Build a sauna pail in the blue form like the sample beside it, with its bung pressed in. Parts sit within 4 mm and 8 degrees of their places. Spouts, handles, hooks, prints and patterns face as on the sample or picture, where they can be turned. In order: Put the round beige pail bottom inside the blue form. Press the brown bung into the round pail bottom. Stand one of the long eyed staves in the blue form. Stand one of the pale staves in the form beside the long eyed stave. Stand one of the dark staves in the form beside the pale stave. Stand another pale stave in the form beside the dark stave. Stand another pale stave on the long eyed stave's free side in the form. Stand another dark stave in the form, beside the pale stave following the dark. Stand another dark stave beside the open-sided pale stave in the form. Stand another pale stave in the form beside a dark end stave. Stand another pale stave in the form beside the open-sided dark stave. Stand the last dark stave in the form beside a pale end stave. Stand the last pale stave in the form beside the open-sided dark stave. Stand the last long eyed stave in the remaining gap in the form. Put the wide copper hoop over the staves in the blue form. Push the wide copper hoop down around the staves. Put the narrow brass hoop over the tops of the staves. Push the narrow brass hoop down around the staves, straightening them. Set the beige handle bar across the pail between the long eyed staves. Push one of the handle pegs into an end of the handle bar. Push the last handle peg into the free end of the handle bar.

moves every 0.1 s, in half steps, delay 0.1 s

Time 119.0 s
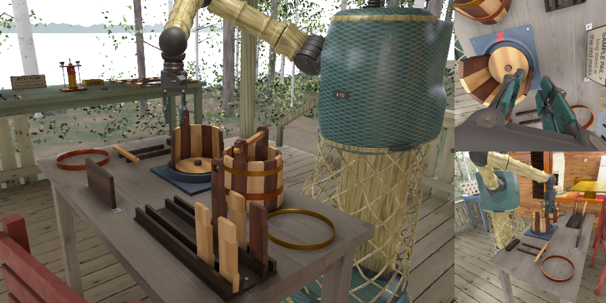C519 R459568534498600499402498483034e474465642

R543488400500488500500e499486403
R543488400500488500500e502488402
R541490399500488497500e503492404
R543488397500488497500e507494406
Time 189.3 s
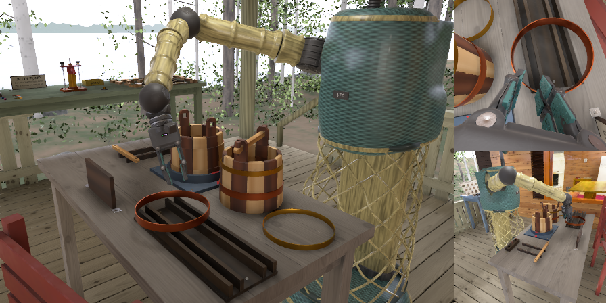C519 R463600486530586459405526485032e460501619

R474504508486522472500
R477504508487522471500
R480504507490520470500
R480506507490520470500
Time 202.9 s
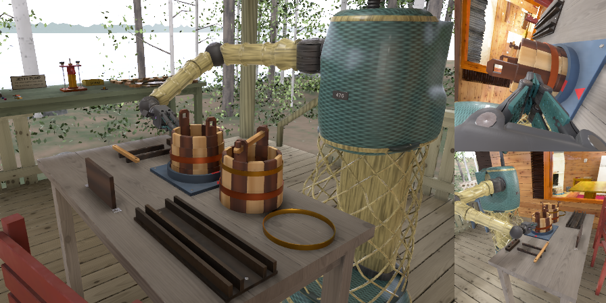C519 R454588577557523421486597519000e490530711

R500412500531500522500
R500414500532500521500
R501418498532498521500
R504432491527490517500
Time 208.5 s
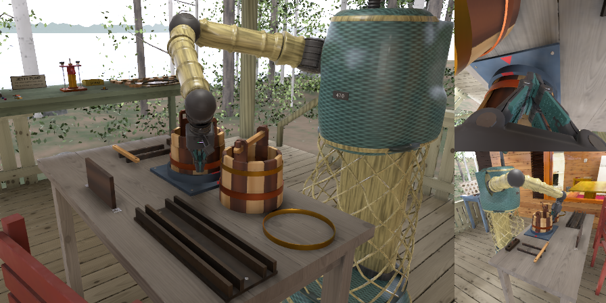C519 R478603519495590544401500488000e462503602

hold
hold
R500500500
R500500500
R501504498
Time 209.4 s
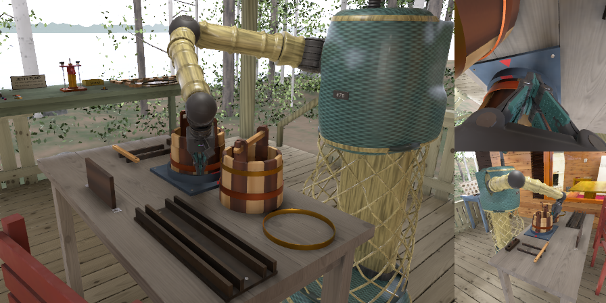C519 R479604518495590544401500488000e462504601

R500522500
hold
hold
R499514502496500499500
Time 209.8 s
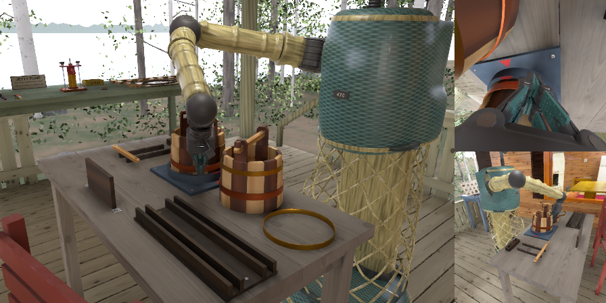C519 R479605518494589545401500488000e462504600

R499508502
R500502500
R500494497
R500484490
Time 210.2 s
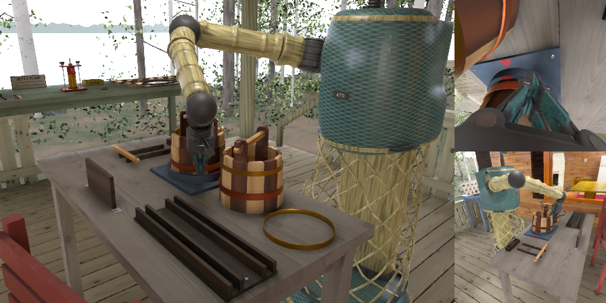C519 R479604518495590544401500488000e462504601

R503478485e502494494
R504484488
hold
hold
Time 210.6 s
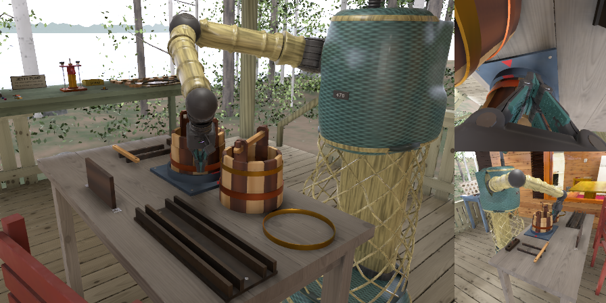C519 R479601516495590543401500488000e462502600

R500500500
hold
R501490498
R501476496
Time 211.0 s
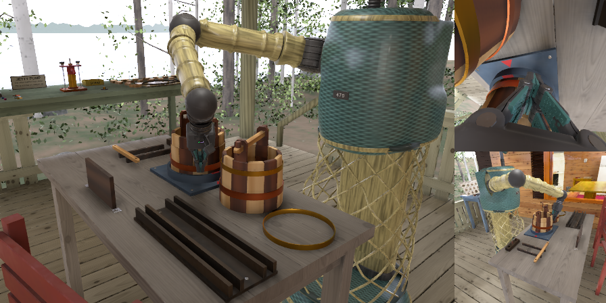C519 R479601516495590543401500488000e462502600

R502454494e504478505
R503432492e505470506
R503414490e508460506
R502404487e511454505
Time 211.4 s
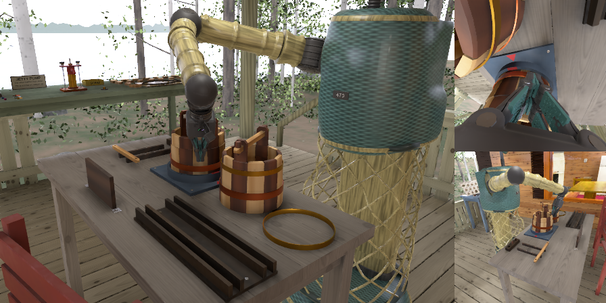C519 R479590515494590543401500488000e463498601

R501408491500500500500e510456510
R501420498498500499500e507464517
R499428512491500499500e503468540
R495428531487500498500e499472573
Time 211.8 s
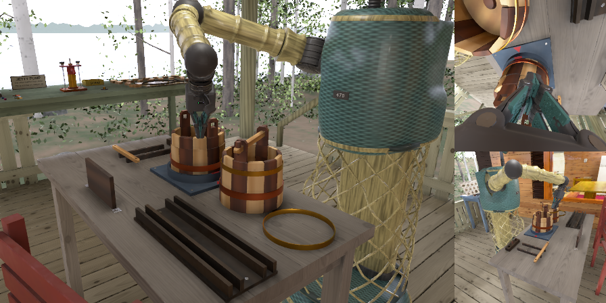C519 R479569514495591540401500488000e465487606

R494434550482500497500e497480596
R493448564480500497500e498488612
R491470577480500497500e497506629
R487488592478500496500e500524646
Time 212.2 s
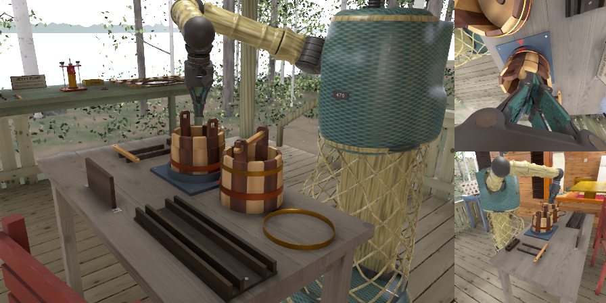C519 R477558527496596526401499488000e465485630

R486498604476498495500e508536659
R487502607476498495500e517546661
R488502605478500496500e527554660
R487500602478500496500
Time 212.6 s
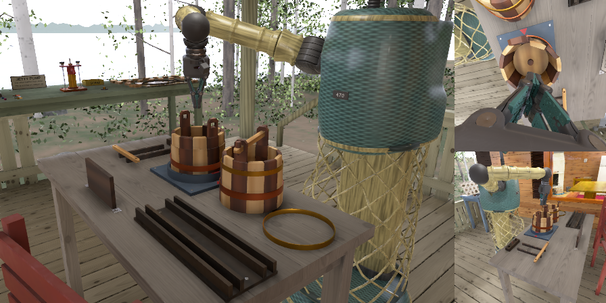C519 R474558549499600508401500487000e468494665

R487500602478500496500
R488504598478500496500
R490518589480500497500
R490540575480500497500
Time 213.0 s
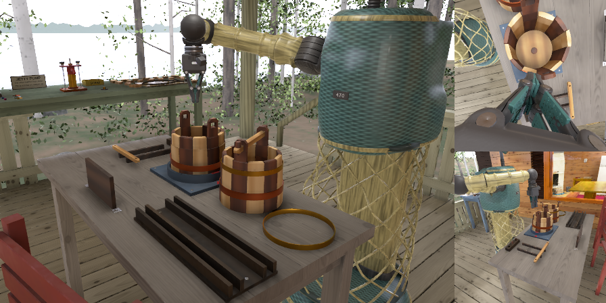C519 R472559568501600493401500486000e476504689

R492562561480500497500
R494574550481500496500
R496580532485498497500
R499584509491500499500
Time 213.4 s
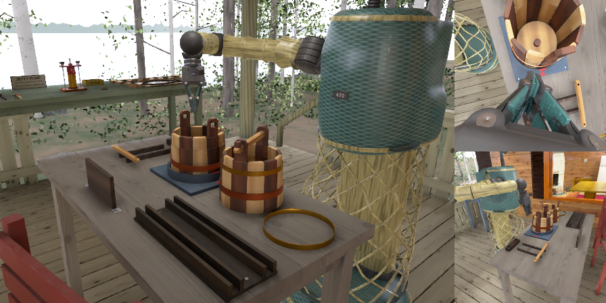C519 R470572581504597478401500486000e490519710

R501584491497500500500
R503582485
R503568485
R503550490
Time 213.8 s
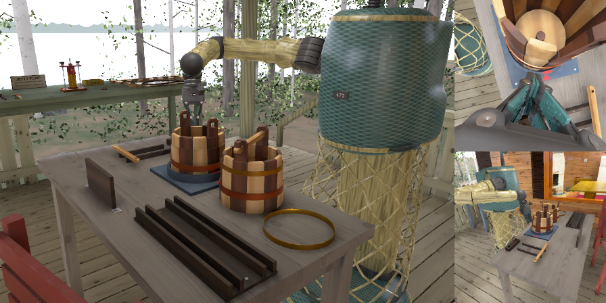C519 R471591580504597476401500486000e491523712

R502528494
R501512498
hold
R501498498
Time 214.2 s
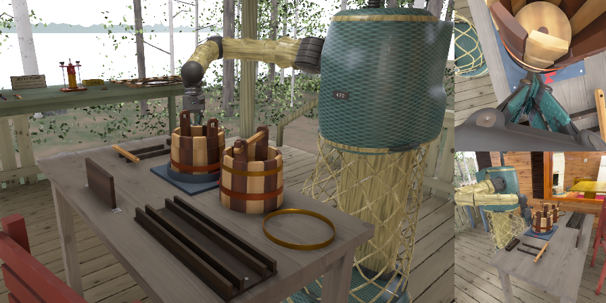C519 R471596579504597476401500486000e489523710

hold
hold
R503506490
R504514481
R503518485
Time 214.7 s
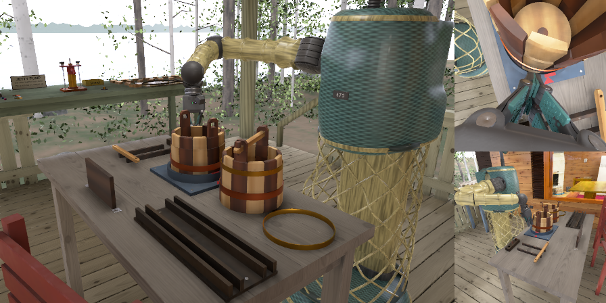C519 R471597577504597476401500486000e487522708

R502514494
R500512500
R502514501
R502518501
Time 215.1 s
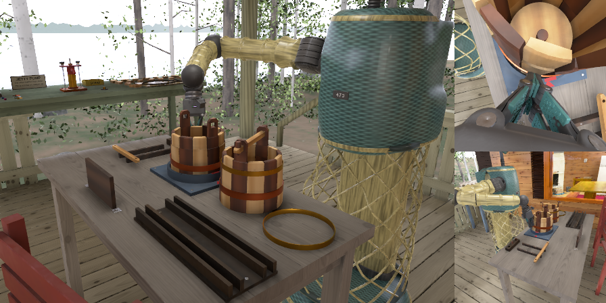C519 R471599576503597475401500486000e487522707

R500522503
R500524503
R500512503
hold
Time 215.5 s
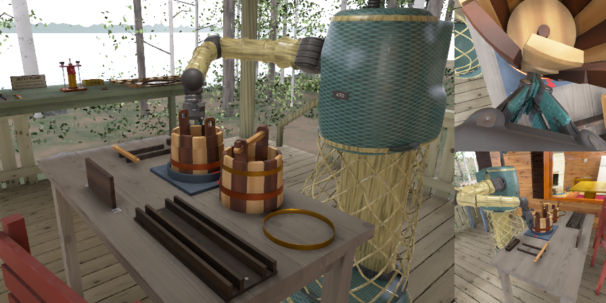C519 R471603577504597475401500486000e487522707

hold
R500510503
R501514506
R501520506
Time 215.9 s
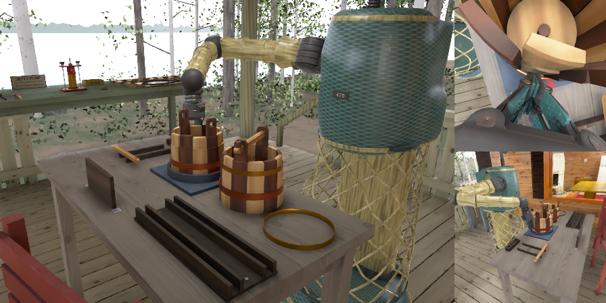C519 R471603577504597474401500486000e488523708

R501524506
hold
R500524503
hold
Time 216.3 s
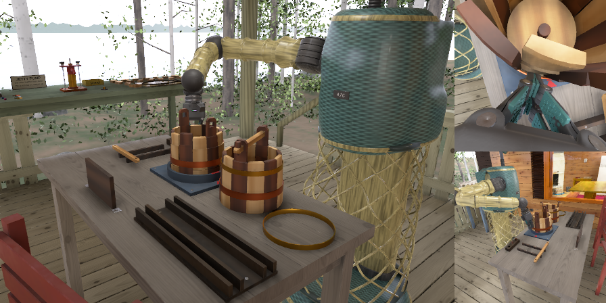C519 R471603577503596473401499486000e488523709

hold
R500516500
R501510498
R501502498
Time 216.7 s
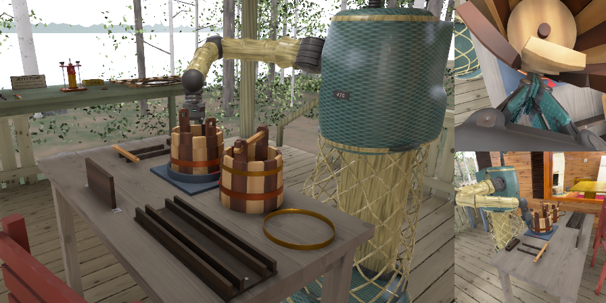C519 R471603577503597474401500486000e488523708

R500494503
R499484512
R500478517
R501484513
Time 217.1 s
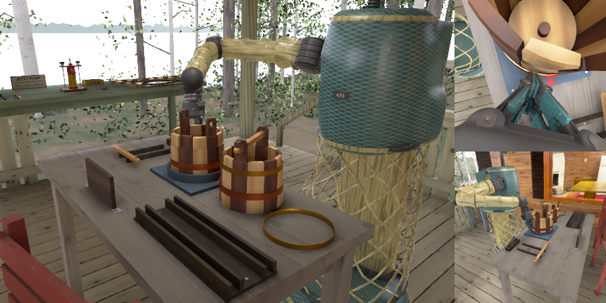C519 R471601579504597476401500486000e488523709

hold
R500498497
hold
hold
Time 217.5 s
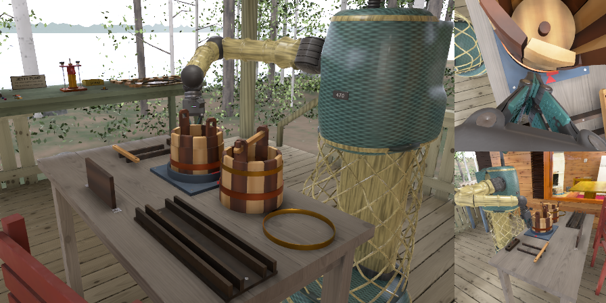C519 R470600580504597476401500486000e490523711

hold
hold
hold
hold
